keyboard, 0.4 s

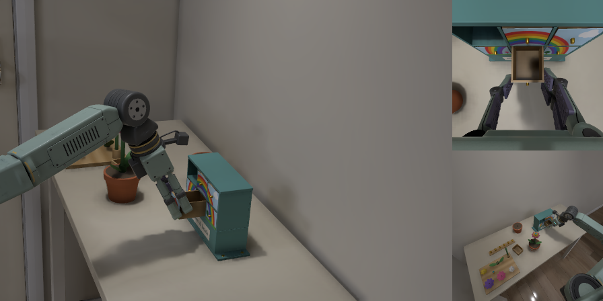R -57 653 1248, 41 89 17, 39 0 -92, 53. Base. Camera 746, 3 39 92, 100 -8 0

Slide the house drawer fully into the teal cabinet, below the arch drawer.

> d22 f1 w10 x7
